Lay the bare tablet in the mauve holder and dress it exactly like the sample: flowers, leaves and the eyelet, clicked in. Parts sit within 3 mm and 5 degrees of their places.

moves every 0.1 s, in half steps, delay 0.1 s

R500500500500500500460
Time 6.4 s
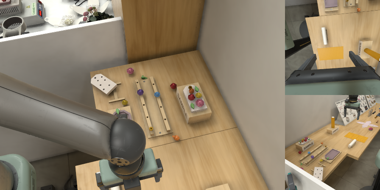C555 R491662301500600500597500524110e410563309

R498504510500500500460
R496512522500500500460
R489524547500500500460
R482538573500500500469
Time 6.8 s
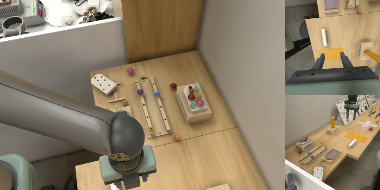C555 R490664304500600500597500524037e410563309

R479546591
R477550601
R475552605
R475550605
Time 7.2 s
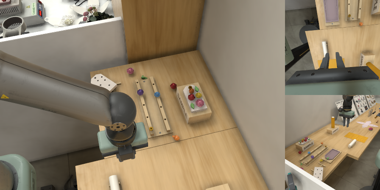C555 R485675325500600500597500524021e411563314

R477552603
R477552603
R475552605500498500500
R475552605
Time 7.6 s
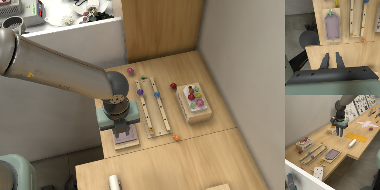C555 R479686349500600499597500525021e417566322

R477552603
R477552603
R477548598
R479544591
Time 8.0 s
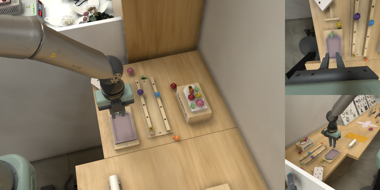C555 R474698372500600499597500525021e424572334

R485536570
R491528541
R496516520
R498506507
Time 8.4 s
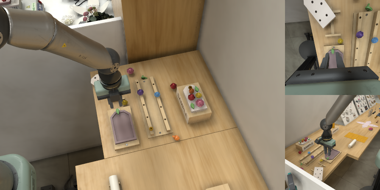C555 R471705385500600499597500525021e427578345

hold
hold
R501502499
R501512499
R502524496
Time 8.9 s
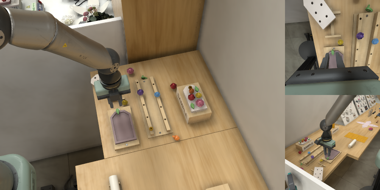C555 R471706385500600499597500525021e428578346

R502528496
R503528497501502499500
R501524499
R499522499
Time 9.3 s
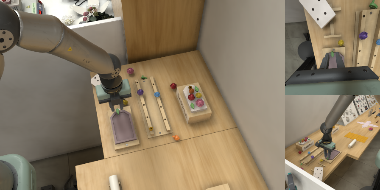C555 R471712385500600500597500525021e431581348

hold
hold
R500500500
R501500501500500500479
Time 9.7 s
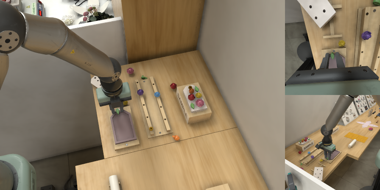C555 R471714384501600500597499524021e432582349

hold
R500500500
hold
hold
hold
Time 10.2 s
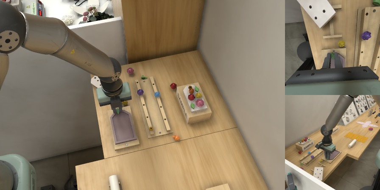C555 R471714385501600500597499524011e432582349

R500484500
R504468502500498500500
R518460502500488500500
R535462506500476500500
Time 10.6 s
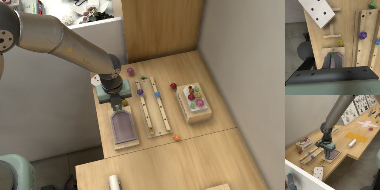C555 R472710385501600500596499526011e430580347

R550474511501458501500
R560488516500440500500
R567498515500434500500
R567502515500434500500
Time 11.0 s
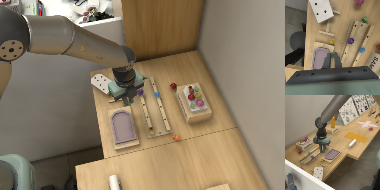C555 R484705388500600500580500560011e435582344

R560510513501444499500
R546518513501458499500
R527524506501478499500e531526496
R513528502
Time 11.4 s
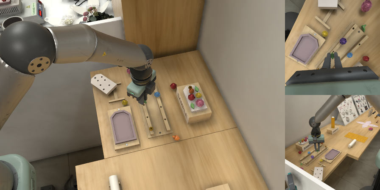C555 R496708390500600500552500585011e445589342

R504518502500500500500
hold
hold
hold
hold
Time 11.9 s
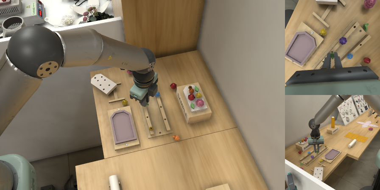C555 R497711390500600501552500586011e448592342

R497502500499498496500
R497502500498498491500
R499504501
R500508500
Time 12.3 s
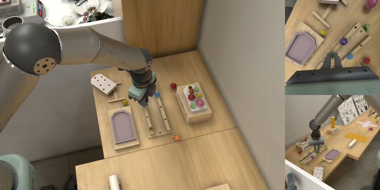C555 R496711391504600500551498586011e447591344

R500510500
R500508500
R500508500
R500508500
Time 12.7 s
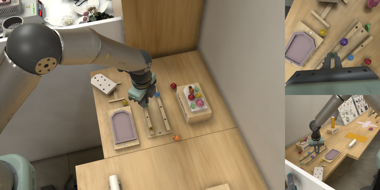C555 R496713390504600500551498586011e447592344

hold
R500502500
hold
hold
R500500500500500500514
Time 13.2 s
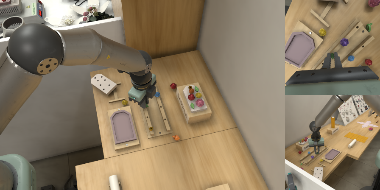C555 R496714391504600500551498586011e448593345

R500500500500500500507
hold
hold
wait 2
R500486500
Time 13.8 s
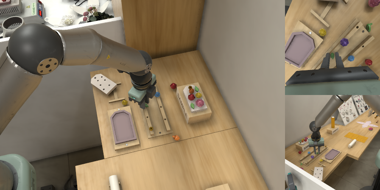C555 R496714391504600500551498586018e448593345

R497472503500500500540
R484462509500500500540
R468460521500502497540
R444472536500506497527
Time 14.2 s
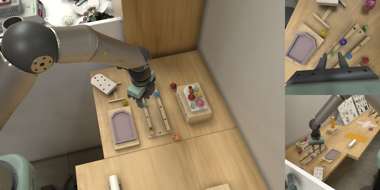C555 R495709391504600500551498586051e445590344

R423488549502510496500
R415496554502512493500
R409498557502512493500
R409500557500510494500
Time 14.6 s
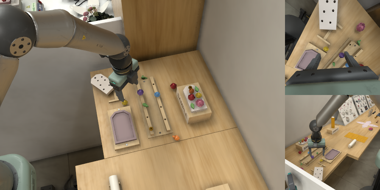C555 R479705401508600500556495582078e434584349

R410500556502510496500
R418500552503510495500
R429502544503510495500
R451504533
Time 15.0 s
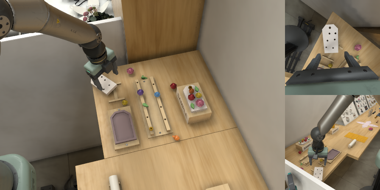C555 R459705413512599501563491577078e422581358

R472506520
R488506508500500500500
hold
hold
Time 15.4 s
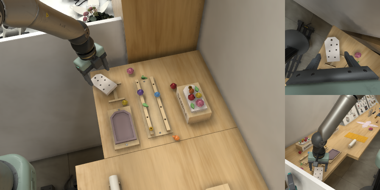C555 R452706418514599502565490576078e417582361

hold
R503516500
R506530500
R507538502
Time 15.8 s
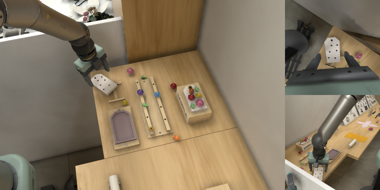C555 R452708418514599501565490576078e418583362

R506536500
R503532500
R503524500
R503514500
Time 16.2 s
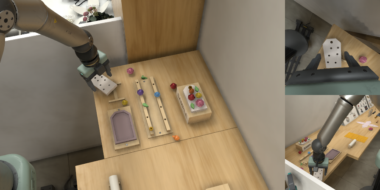C555 R453716418514599501565490576078e420587366

R501504501
hold
R500500500500500500467
hold
hold
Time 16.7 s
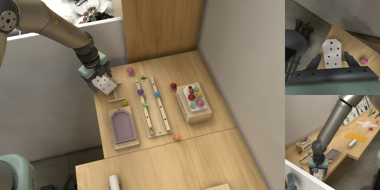C555 R454717419514599502565490576066e421588367

hold
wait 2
R500486500
R501470499
R505456490
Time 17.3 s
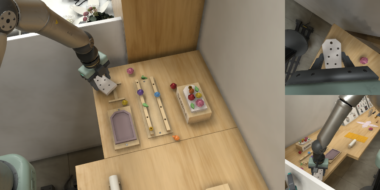C555 R454716419514599502565490576057e420587366

R508450476499504501500
R521458452501518504500
R534474427504530507500
R542488412502534509500
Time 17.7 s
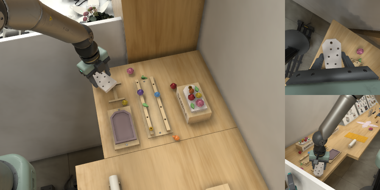C555 R456706413513599501569490572057e420581358

R544496405502534509500
R544500402502534509500
R544500402501536507500
R544502405501536507500
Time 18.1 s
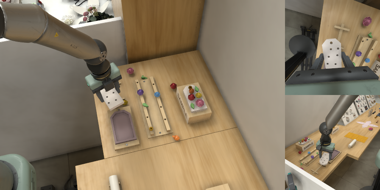C555 R465705395507600501584493554057e424577347

R539504412499532508500
R533512428500526506500
R523524450500516503500
R511530474499508501500
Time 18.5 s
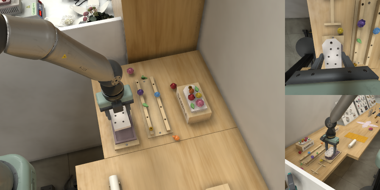C555 R475706373501600501596499528057e430576339

R505528490
R501516499
hold
hold
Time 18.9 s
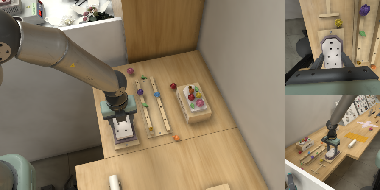C555 R476712369501600500597499524057e434579339

hold
R499502501
R499506501
R500508500
R501508499
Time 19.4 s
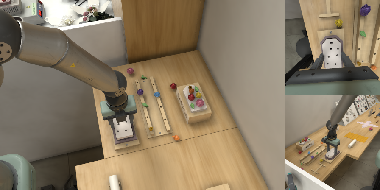C555 R476712369501600500597499525057e434579340

R500508500
R500506500
R500506500
R500506500
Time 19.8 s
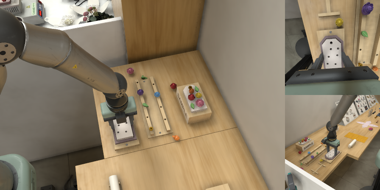C555 R476714369501600500597499525057e435580340

R500504500
hold
R500502500500500500500
hold
hold
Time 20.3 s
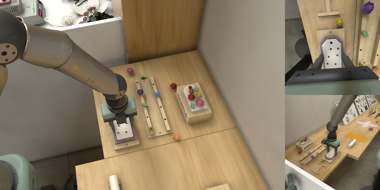C555 R476715369501600501597499525057e435580340

R500502500500500500514
R500502500500500500512
hold
hold
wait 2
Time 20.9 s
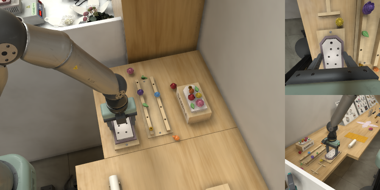C555 R476715369501600500597499525070e435580340

R501486501
R501468504500500500460
R506456522500502500460
R513458545500508500460
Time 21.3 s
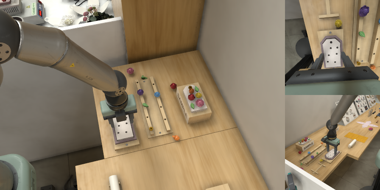C555 R477710370501600500597499524042e433578339

R523472574499514501483
R530488597499520501500
R533498610499524501500
R532500611499522501500
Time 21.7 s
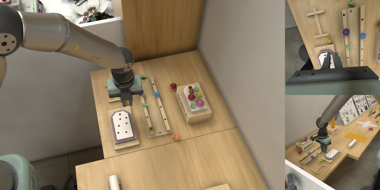C555 R482705388500600499599500512013e432581346

R532500611499522499500
R533500610499522499500
R533502610500522500500
R532506602500520500500
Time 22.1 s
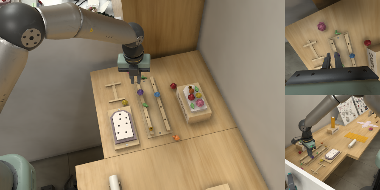C555 R489705413500600498600500495013e435593361

R525514582500516500500
R516524560500512500500
R509530532
R505530512501502499500
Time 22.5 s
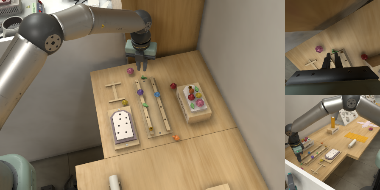C555 R494709430499600497599501483013e439608372

R501518501
hold
R500500500
hold
R500502500
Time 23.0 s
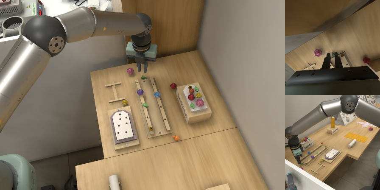C555 R494712430499600498599500483013e440611374

R501512499
R501522499
R500524500
R500522500
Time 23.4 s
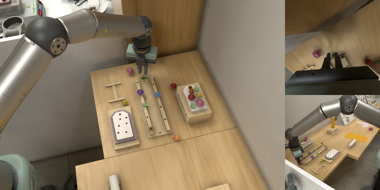C555 R494715430499600498599500483013e440612374

R500522500
R500518500
R500508500
R500502500
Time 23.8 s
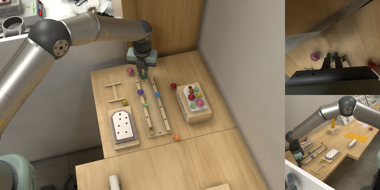C555 R494719430499600498599500483013e441615375

R500500500500500500487
hold
hold
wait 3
R500486500
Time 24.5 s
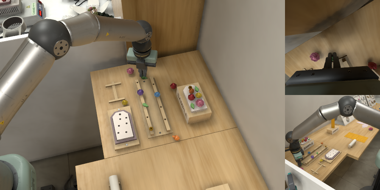C555 R494720430499600498599500483004e441615375

R500470497
R499454493
R501446483500498500500
R504450462501492501500
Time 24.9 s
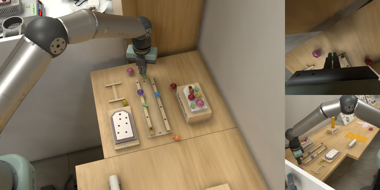C555 R494714430499600498599500483004e440611373

R504462438500484506500
R505478415500480506500
R505492400500476506500
R505498391499476508500
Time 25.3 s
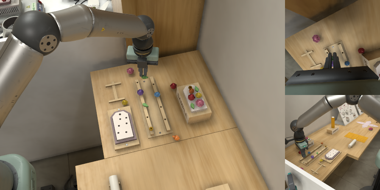C555 R495705417497600498600502494004e440600364

R505500391499476508500
R506502393501476507500
R505502397501476507500
R504510414500480506500
